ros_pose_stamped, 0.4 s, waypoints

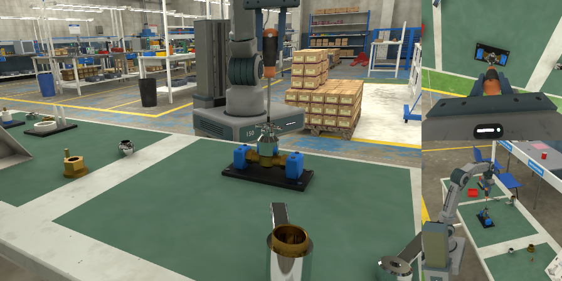R 459 -255 303, 2 -2 -100, -69 -72 0, 31. Base. Camera 964 -731 325, -80 51 -32, 54 84 -4
pose: {position: {x: 0.4591, y: -0.2548, z: 0.3031}, orientation: {x: 0.928, y: -0.372, z: 0.011, w: 0.005}}
gripper: {position: 0.0310}
base: {forward: 0.0000, left: 0.0000, turn_left: 0.000}

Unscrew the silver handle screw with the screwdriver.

pose: {position: {x: 0.4591, y: -0.2548, z: 0.3091}, orientation: {x: 0.769, y: -0.639, z: 0.010, w: 0.009}}
gripper: {position: 0.0213}
base: {forward: -0.0002, left: 0.0000, turn_left: 0.000}
